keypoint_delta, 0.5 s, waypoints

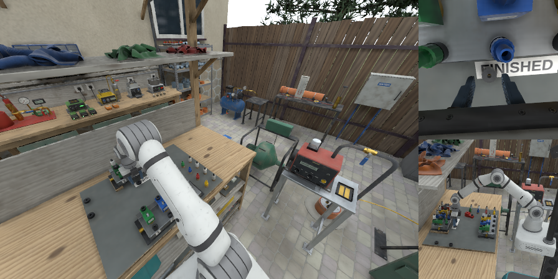R -425 670 535, -1 100 1, 69 0 72, 44. Base. Camera 728, 0 58 81, 100 0 0

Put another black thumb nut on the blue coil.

R500528502500500500500500500 B500500500
